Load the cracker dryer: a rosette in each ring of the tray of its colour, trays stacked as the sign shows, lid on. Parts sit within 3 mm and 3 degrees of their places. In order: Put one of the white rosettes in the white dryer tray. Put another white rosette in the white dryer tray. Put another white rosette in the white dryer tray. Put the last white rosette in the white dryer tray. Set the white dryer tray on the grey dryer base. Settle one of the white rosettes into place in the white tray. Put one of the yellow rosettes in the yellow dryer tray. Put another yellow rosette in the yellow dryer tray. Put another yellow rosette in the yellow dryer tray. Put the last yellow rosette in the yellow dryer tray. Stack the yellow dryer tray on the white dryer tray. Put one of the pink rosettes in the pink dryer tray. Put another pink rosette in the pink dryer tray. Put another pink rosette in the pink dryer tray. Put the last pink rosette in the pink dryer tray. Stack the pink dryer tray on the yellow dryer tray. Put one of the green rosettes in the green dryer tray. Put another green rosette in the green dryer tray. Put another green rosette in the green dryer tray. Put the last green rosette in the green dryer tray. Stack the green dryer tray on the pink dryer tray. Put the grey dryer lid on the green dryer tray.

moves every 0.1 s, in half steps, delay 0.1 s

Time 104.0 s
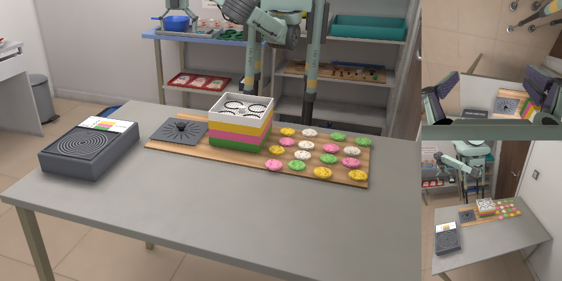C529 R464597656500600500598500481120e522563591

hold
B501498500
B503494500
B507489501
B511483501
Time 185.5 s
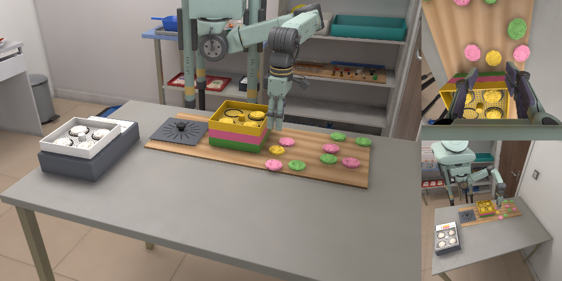C529 R550635519500600501463501407056e584577602

R503562497499466498500
R502554499499468498500
R500536500500476500500
R500522500500486500500
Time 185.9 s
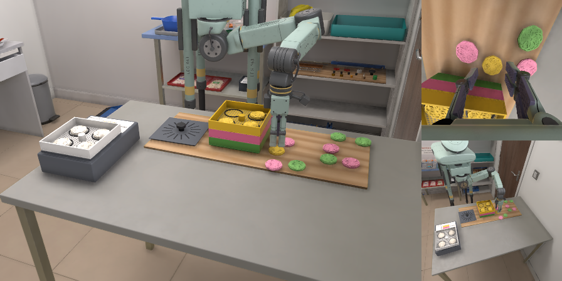C529 R550649518500600500490500400056e585581601

R500510500500494500500
hold
hold
hold
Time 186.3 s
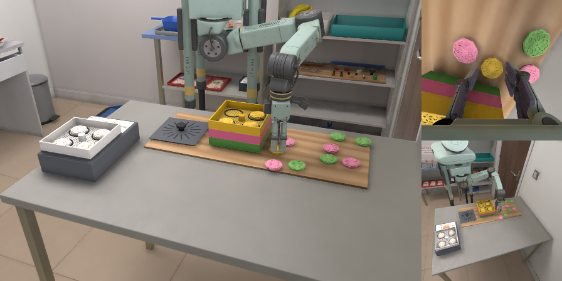C529 R550651518500600500495500400056e585582601

hold
R500508500
R499516498
R499518498
R500518500
R500512500
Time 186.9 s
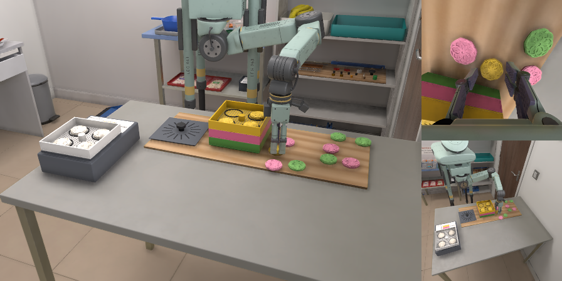C529 R550654518500600500495500400056e586583600

R500506500
R500502500
R500500500500500500491
R500500500
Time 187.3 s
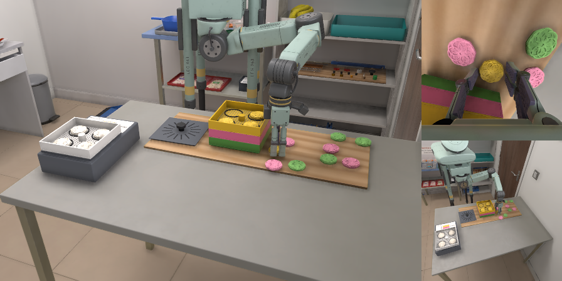C529 R550655518500600500494500400056e586584600

hold
hold
R500498500
R500488500
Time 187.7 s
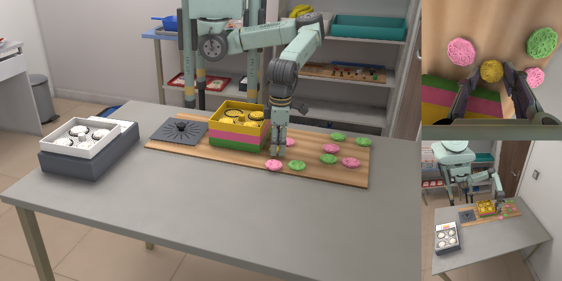C529 R550655518500600500494500400049e586583600

R500472500
R500446500500494500500
R498426501500488500500
R495408504500484500500e491458511
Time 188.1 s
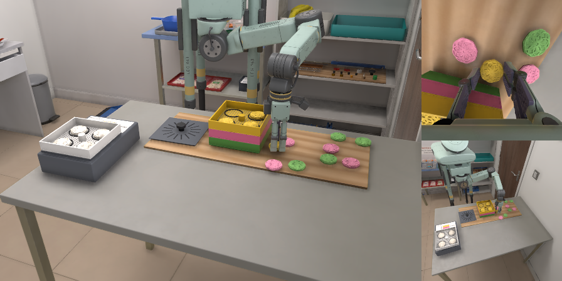C529 R550647518500600500497500400049e585578601

R492400509500482500500e489456512
R477404525500480500500e495472515
R461420544500482500500e500484521
R445446561501482502500e501482531
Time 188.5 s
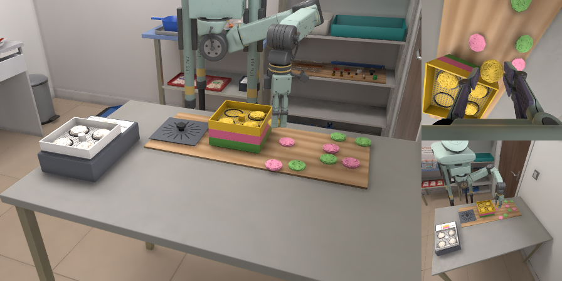C529 R546627522500600499511499401049e583572605

R437472573501480502500e497476537
R429496580503480500500e499478538
R428510581503482500500e507500526
R428518581501482502500e512518516
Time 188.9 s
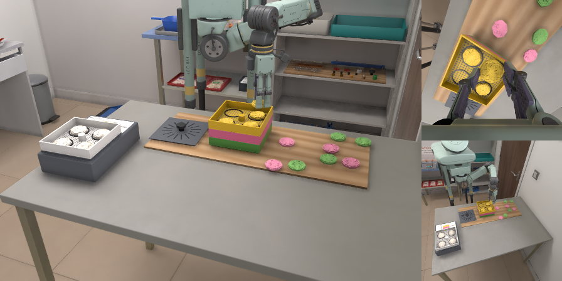C529 R533622537501600500524500403049e583568613

R429522577501480502500e507512515
R442522564501482502500
R455522549501484502500
R475524529501488502500
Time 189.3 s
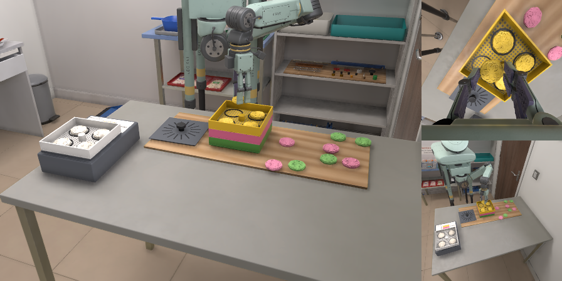C529 R519626552501600500537499407049e584568616

R489522512501492502500
R497514503
R500506500
hold
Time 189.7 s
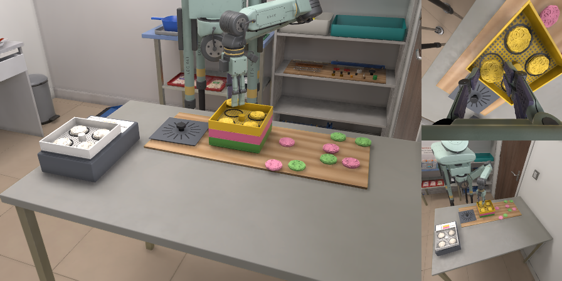C529 R517629555500600500542500409049e584568616

hold
hold
R499516498
R499530498
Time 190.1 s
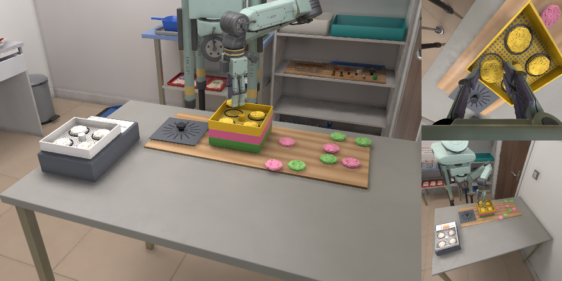C529 R517630555500600500542500409049e584568615

R499538498
R500534500
R500524500
R500512500500500500507
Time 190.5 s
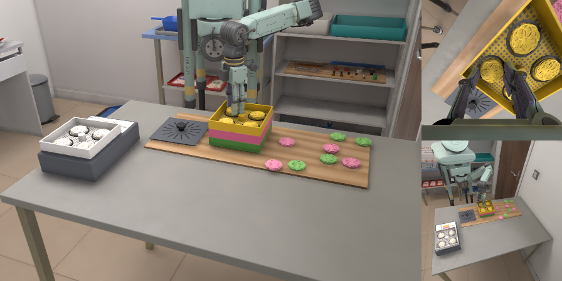C529 R517637554500600500542500409049e585570614

R500506500
hold
hold
R500496500
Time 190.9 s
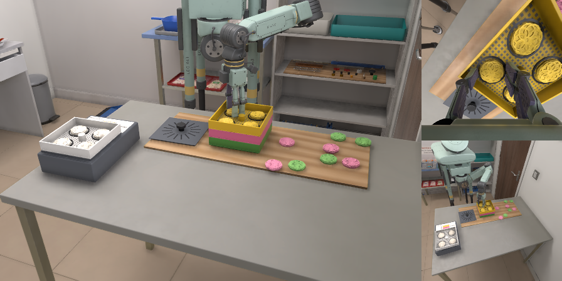C529 R517638554500600500542500409056e585570614

R500486500
R500472500e500496503
R502452499e497490505
R503438492500500500474e494482505
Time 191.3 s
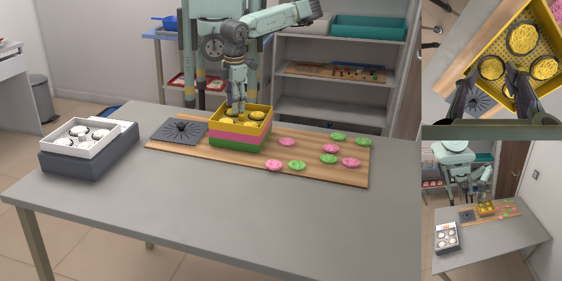C529 R517632554500600500542500409056e584569615

R515448468e492486491
R525470444
R527504440
R522524452
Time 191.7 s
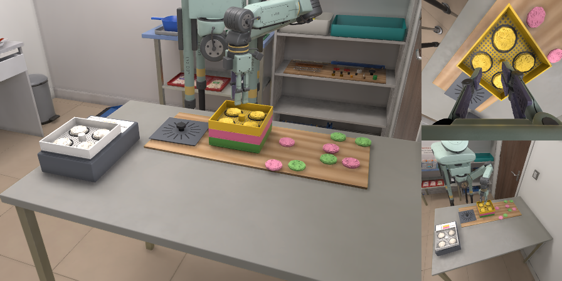C529 R521626545500600501542501409031e583568611

R515528471
R505522488
R502512496
hold
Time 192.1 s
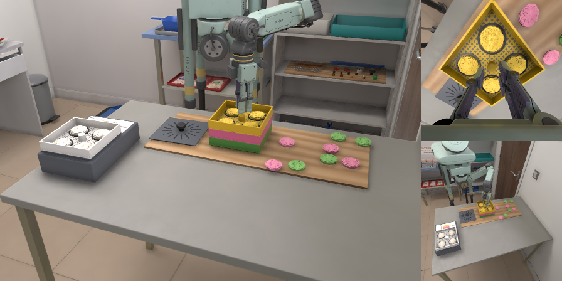C529 R523630541500600501542501409030e583570608

R500502500
hold
hold
hold
R501506502
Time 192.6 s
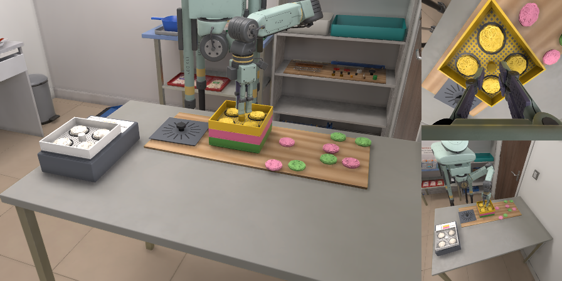C529 R523630541500600500542500409030e583570608

R500514503
R498524501
R500530500
R500526500
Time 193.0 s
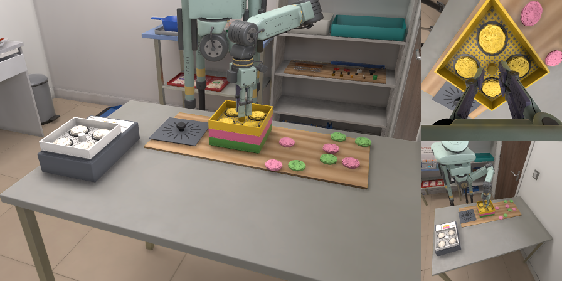C529 R523635541500600500542500409030e584571608

R500518500
R500510500
R500504500
hold
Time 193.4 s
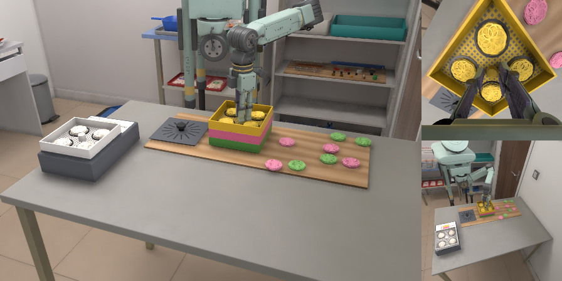C529 R523638541500600500542500409030e584572608

R500500500500500500486
hold
hold
hold
hold
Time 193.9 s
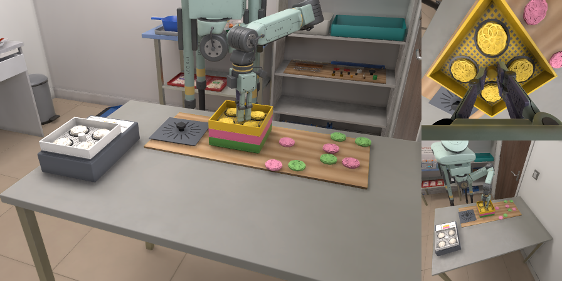C529 R523638541500600500542500409021e584572608

hold
hold
R500494500
R497488500
R486480496
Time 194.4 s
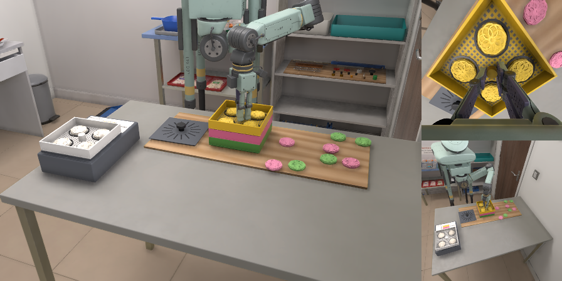C529 R523637541500600500542500409020e584572608

R468474491500502500500
R442472484500512500500e481488448
R418476479500522500500
R401480474500530500500
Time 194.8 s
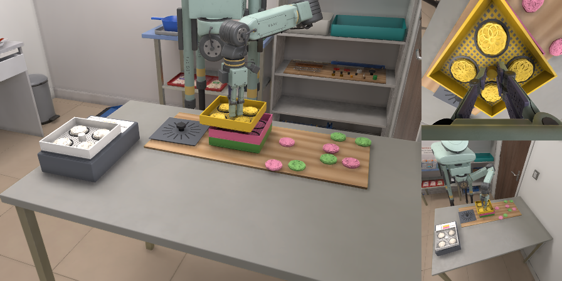C529 R514632539500600500537500407020e582569602

R397482473500536500500
R397484473498538501500
R393484471498538501500e439504405
R391484472498538501500e434530396
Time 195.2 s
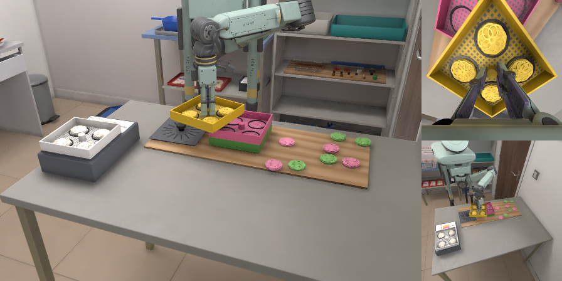C529 R490628532501600500508500400020e568567578

R391484472498538501500e429532403
R394484473498538501500e421514418
R397484473500538500500
R397484473500538500500
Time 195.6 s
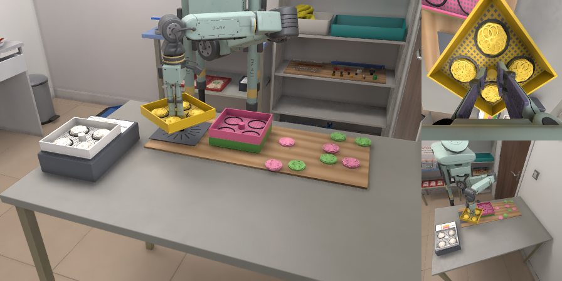C529 R467625526501600500479501402020e550570559

R394486473498538501500
R393486471498538501500
R396488471498536501500
R394488473498536501500
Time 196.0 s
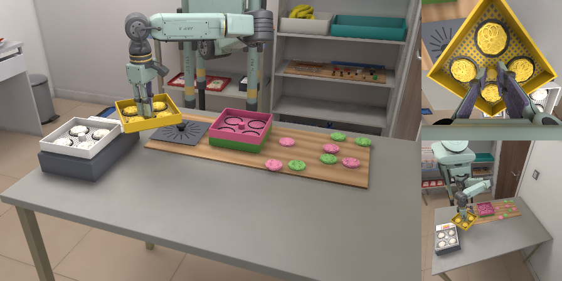C529 R447622521501600501456501410020e535570550

R394490473498538501500
R393492471498538501500
R394496470498538501500
R396500471498538501500
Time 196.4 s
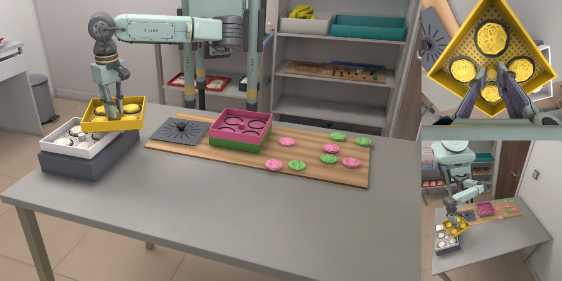C529 R424621515501600501433501426020e512572543

R400504473498538501500
R412506475498536501500
R432510480498532501500
R463512487497522503500
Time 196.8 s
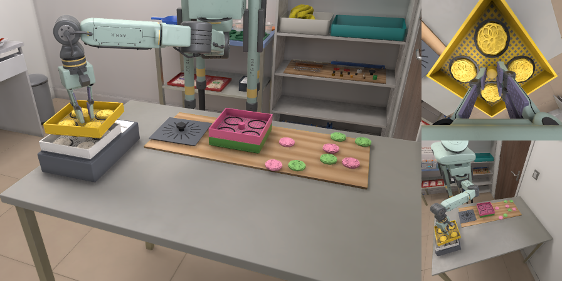C529 R404622510501600501415501447020e488575542

R485514492497514503500
R499510496
R500504497500502500500
R502500499
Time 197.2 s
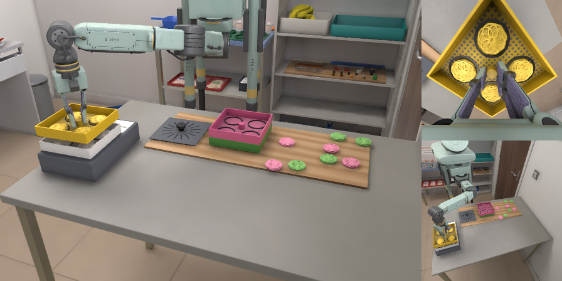C529 R400624509500600500411500455020e483577543

hold
hold
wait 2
R501502502503500497500
R503506503505500493500
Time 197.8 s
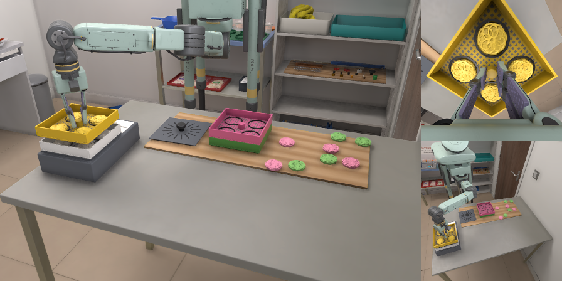C529 R401625509501600501411501455020e482578543

R503510503
R501510502502500496500
R500508500
R497506500
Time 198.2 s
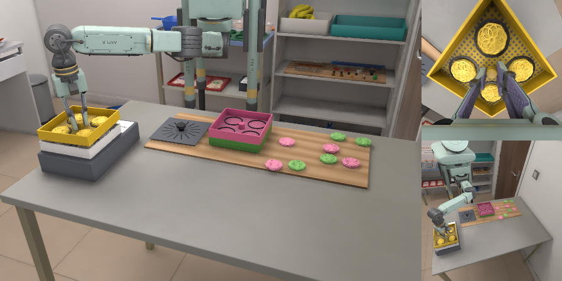C529 R401627509504600502411505455020e481578543

R495504497
R492502497
R496502498498500501500
R500504500497500505500
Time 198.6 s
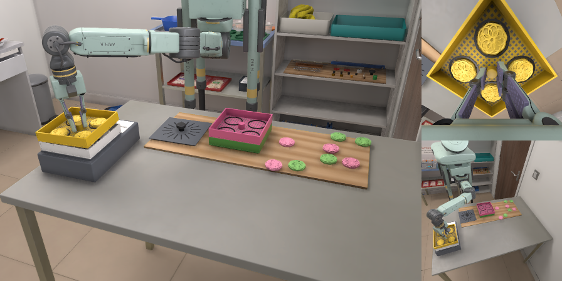C529 R400628509504600502411505455020e479579543

R503504500495500507500
R504504502497500505500
R504504502
R504504502
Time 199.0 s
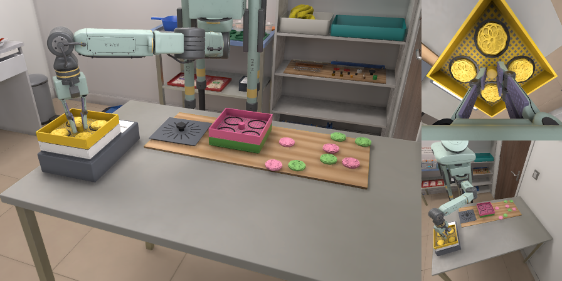C529 R400629509500600500411500455020e483579542

hold
hold
hold
R502500499500500500510
hold
